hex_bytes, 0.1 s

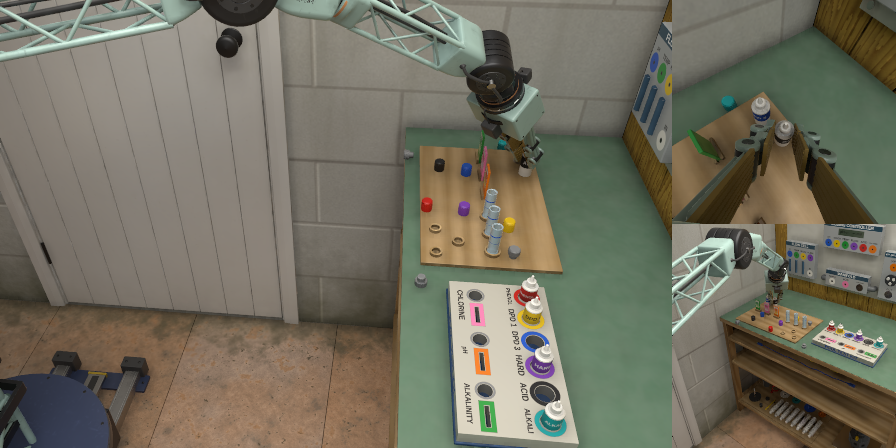R 422 754 1146, 45 82 36, 63 0 -77, 27. Camera 821, 0 64 77, 100 0 0

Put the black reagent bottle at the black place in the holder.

8068037FF800800800DF6
